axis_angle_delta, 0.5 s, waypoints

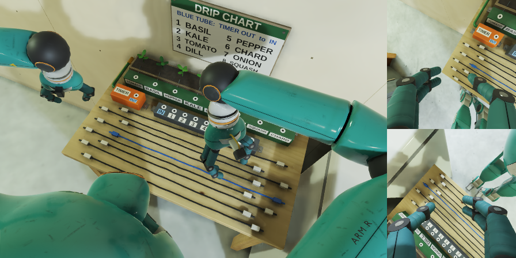R 329 -153 991, -21 -29 -93, -71 70 -6, 51, tips 0 -40 146, 12 28 147, -12 28 147. L 351 312 979, 11 32 -94, 46 -85 -23, 50, tips 0 40 146, 12 -27 147, -12 -27 147. Base. Camera 91 -140 1567, 45 15 -88, 38 -92 3

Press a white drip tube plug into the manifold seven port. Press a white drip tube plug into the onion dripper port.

right position: -1.8 -4.7 -5.7; rotation: -0.24 0.36 0.90 21.7; gripper: 3.1; thumb: 0.0 1.3 0.0; index: 0.0 -0.4 0.0; middle: 0.0 -0.4 0.0
left position: -2.3 -0.7 -5.1; rotation: 0.49 -0.30 0.82 14.7; gripper: 3.1; thumb: 0.0 -1.3 0.0; index: 0.0 0.3 0.0; middle: 0.0 0.3 0.0
